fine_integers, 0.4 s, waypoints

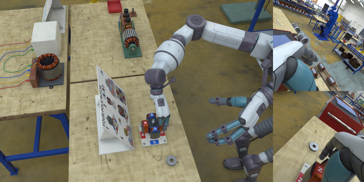R 754 25 128, 0 1 -100, -8 100 1, 51, tips 21 9 153, 21 107 155, 8 54 93. L 669 324 576, 81 -27 -52, -30 -95 3, 119, tips 21 14 152, 30 -130 154, 6 -130 154. Base. Camera 963 770 1267, -6 -65 -76, -100 10 0
75426,2458,12823,-1328,31354,156,5123,2122,931,15320,2107,10748,15481,821,5440,9252,66858,32367,57599,25669,-3727,14330,11900,2142,1351,15194,2991,-12958,15361,578,-13009,15448,0,0,0

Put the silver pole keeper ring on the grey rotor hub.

75160,3577,17762,947,31896,203,5597,2120,571,15316,2111,10963,15476,801,5407,9206,66790,32382,57641,25664,-3726,14338,11900,2133,1350,15194,2993,-12955,15361,575,-13006,15449,-9,14,0
